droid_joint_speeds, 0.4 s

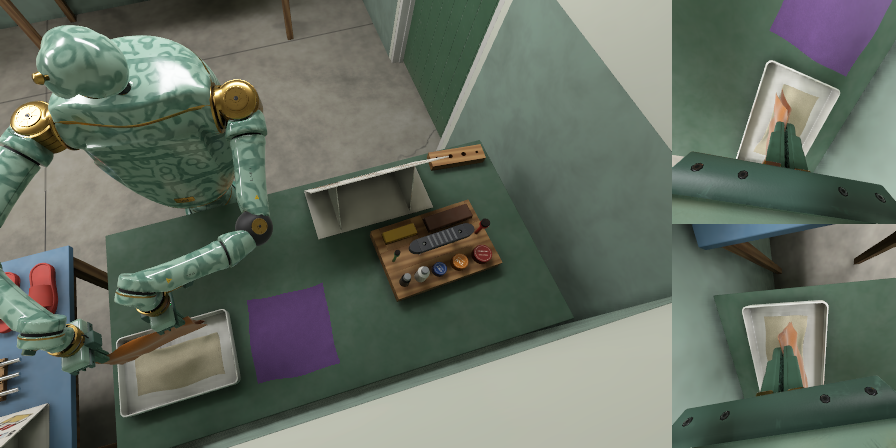R joints 91 33 -88 80 108 -94 -30, 591 -183 999, 19 5 -98, -94 -28 -19, 2. L joints 74 4 -64 79 102 -135 39, 528 8 1004, 17 5 -98, 94 28 18, 2. Torso joints 360. Base. Camera 735 393 2000, -39 5 -92, 14 99 0

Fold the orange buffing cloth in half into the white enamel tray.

[-0.12, -0.21, 0.06, -0.34, -0.42, 0.36, -0.09, 0.99, -0.12, -0.07, 0.21, -0.36, -0.83, 0.48, -0.88, 0.99, 0.004, 0.000, 0.000, 0.000]
